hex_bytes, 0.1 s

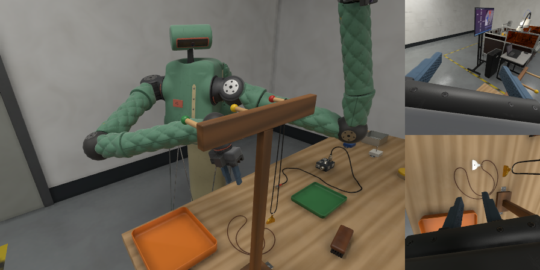R 91 449 663, 29 95 -9, 71 -27 -65, 36. L 439 -118 622, -21 7 -98, -95 22 22, 110. Camera 652, -2 38 92, 100 4 0

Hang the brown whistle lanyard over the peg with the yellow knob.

7DA79A9298857DF7B1AD0800800800800800800000
